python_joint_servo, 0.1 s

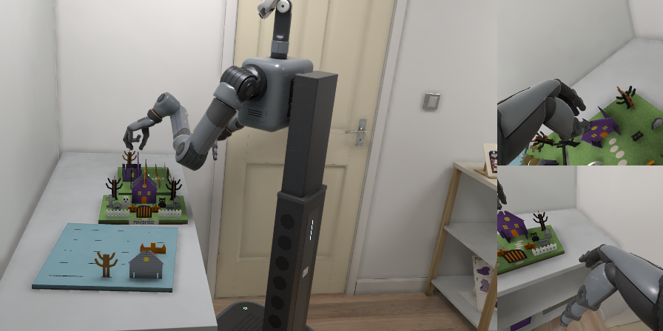R joints 26 72 -59 114 -135 27 -108, 430 -110 78, -10 52 -85, 99 2 -10, 96, tips 17 -13 122, 29 106 123, 6 107 125, -18 107 121. L joints 16 24 -34 109 -11 -101 79, 548 202 160, 5 4 -100, -73 -69 -6, 21, tips 16 -28 124, 25 -66 125, 6 -65 125, -13 -40 67. Torso joints 809. Base. Camera -811 1639 764, 47 -82 -32, -85 -52 9
right.servo_j([0.453, 1.248, -1.031, 1.992, -2.356, 0.468, -1.881])
right.gripper.move(0.096)
right.move_thumb(0.017, -0.013, 0.122)
right.move_index(0.029, 0.106, 0.123)
right.move_middle(0.006, 0.107, 0.125)
right.move_ring(-0.018, 0.107, 0.121)
left.servo_j([0.280, 0.427, -0.600, 1.903, -0.193, -1.756, 1.374])
left.gripper.move(0.021)
left.move_thumb(0.016, -0.028, 0.124)
left.move_index(0.025, -0.066, 0.125)
left.move_middle(0.006, -0.065, 0.125)
left.move_ring(-0.013, -0.040, 0.067)
torso.move(0.809)
base.move(0.000, 0.000, 0.000)

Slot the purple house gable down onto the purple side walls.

right.servo_j([0.452, 1.249, -1.030, 1.993, -2.357, 0.468, -1.880])
left.servo_j([0.285, 0.433, -0.589, 1.892, -0.185, -1.743, 1.368])
left.gripper.move(0.022)
left.move_thumb(0.016, -0.027, 0.124)
left.move_index(0.026, -0.067, 0.125)
left.move_middle(0.006, -0.066, 0.125)
left.move_ring(-0.013, -0.040, 0.066)
